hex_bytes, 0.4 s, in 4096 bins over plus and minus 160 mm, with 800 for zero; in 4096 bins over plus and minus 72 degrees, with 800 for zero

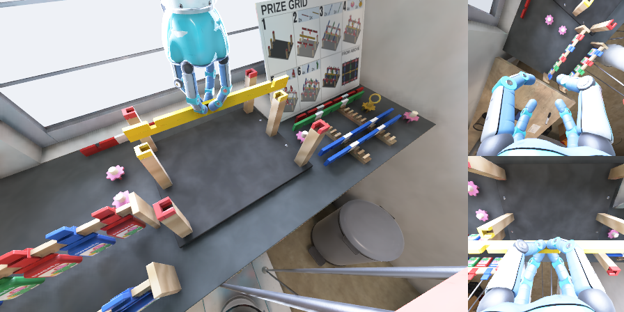R -49 179 244, 0 100 -2, 97 0 -24, 8, tips 0 -10 122, 10 0 123, 0 12 123, -12 0 123. L -367 -16 71, 0 100 0, 94 0 34, 49, tips 0 31 123, 31 0 123, 0 -31 123, -31 0 123. Base. Head -20 54. Camera 1120, 0 81 59, 100 0 0

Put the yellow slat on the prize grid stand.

8027FA82D800800800FFF8008008008008008008008008008008008008008008008008008009CC800800800800800800800800800800800800800800800800800
